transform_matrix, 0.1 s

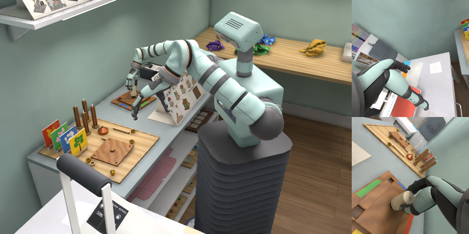R 359 -674 99, 0 0 -100, 82 57 0, 29, tips 13 18 104, 21 59 106, 5 60 105. L 471 259 512, 0 0 -100, -100 0 0, 81, tips 13 10 103, 18 -89 104, 3 -90 105. Base. Camera 658 1058 1036, -26 -79 -55, -95 31 0
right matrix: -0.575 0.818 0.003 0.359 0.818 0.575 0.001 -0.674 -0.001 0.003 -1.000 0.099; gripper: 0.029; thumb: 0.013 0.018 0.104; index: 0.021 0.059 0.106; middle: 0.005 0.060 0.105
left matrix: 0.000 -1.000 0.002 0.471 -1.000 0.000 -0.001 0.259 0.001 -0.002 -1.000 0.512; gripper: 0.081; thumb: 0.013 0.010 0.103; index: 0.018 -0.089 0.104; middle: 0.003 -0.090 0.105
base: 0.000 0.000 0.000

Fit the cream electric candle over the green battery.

right matrix: -0.574 0.819 0.003 0.359 0.819 0.574 0.000 -0.675 -0.002 0.002 -1.000 0.096; gripper: 0.014; thumb: 0.015 0.035 0.100; index: 0.019 0.049 0.104; middle: 0.005 0.051 0.102
left matrix: 0.000 -1.000 0.002 0.471 -1.000 0.000 -0.003 0.259 0.003 -0.002 -1.000 0.512
